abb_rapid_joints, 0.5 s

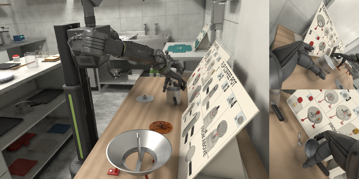R joints 107 54 -122 104 72 -38 38, 565 -215 73, 0 -1 -100, 92 39 -1, 81, tips 13 -10 103, 20 89 104, 5 89 105, -8 34 56, -18 33 50. L joints 28 39 -33 89 121 -40 15, 553 101 88, -17 -98 -8, -98 16 8, 81, tips 13 11 103, 18 -88 105, 3 -90 106, -11 -90 102, -24 -88 86. Torso joints 705. Base. Camera 612 -1159 461, -24 90 -38, 97 23 -6
T_ROB_R: MoveAbsJ [106.8,53.5,-122.1,103.7,72.5,-37.8,37.7], vmax, fine, tool0;
T_ROB_R: g_MoveTo 80.6;
T_ROB_R: Set_thumb [12.7,-10.3,103.2];
T_ROB_R: Set_index [20.3,89.0,104.3];
T_ROB_R: Set_middle [5.5,89.3,105.3];
T_ROB_R: Set_ring [-7.9,34.1,55.7];
T_ROB_R: Set_little [-18.3,33.0,50.3];
T_ROB_L: MoveAbsJ [28.3,39.0,-33.1,88.5,121.0,-40.0,15.1], vmax, fine, tool0;
T_ROB_L: g_MoveTo 80.6;
T_ROB_L: Set_thumb [12.8,10.5,102.8];
T_ROB_L: Set_index [17.7,-88.1,104.6];
T_ROB_L: Set_middle [3.4,-89.6,105.7];
T_ROB_L: Set_ring [-10.8,-89.8,102.0];
T_ROB_L: Set_little [-23.8,-87.9,85.8];
Set_torso [704.6];
Set_base [0.0,0.0,0.0];

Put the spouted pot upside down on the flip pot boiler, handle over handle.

T_ROB_R: MoveAbsJ [105.0,53.7,-121.7,103.4,70.5,-36.6,38.6], vmax, fine, tool0;
T_ROB_R: g_MoveTo 51.0;
T_ROB_R: Set_thumb [12.9,12.3,105.2];
T_ROB_R: Set_index [19.3,78.8,106.4];
T_ROB_R: Set_middle [5.4,78.0,105.3];
T_ROB_R: Set_ring [-7.9,34.1,54.7];
T_ROB_R: Set_little [-17.3,33.0,49.3];
T_ROB_L: MoveAbsJ [28.2,38.8,-33.0,88.3,121.1,-40.1,14.9], vmax, fine, tool0;
T_ROB_L: Set_thumb [12.9,10.4,102.8];
T_ROB_L: Set_index [17.8,-89.4,103.6];
T_ROB_L: Set_middle [3.5,-89.7,105.7];
T_ROB_L: Set_ring [-10.7,-89.8,102.0];
T_ROB_L: Set_little [-23.8,-87.9,85.9];
Set_torso [705.8];
Set_base [0.0,0.1,0.0];
